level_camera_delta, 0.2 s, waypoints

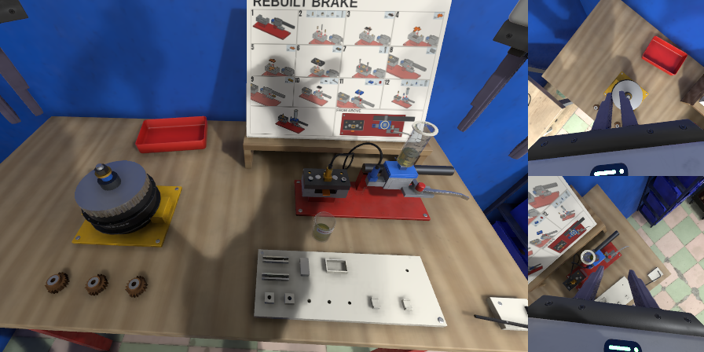R 318 214 272, 13 97 19, 63 7 -77, 58. L -343 194 304, -19 97 18, 70 0 71, 17. Base. Head 0 48. Camera 481, 0 74 67, 100 0 0

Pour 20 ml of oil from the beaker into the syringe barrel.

R528482532498490491500 L499500499500501500500 B500500500 E495500
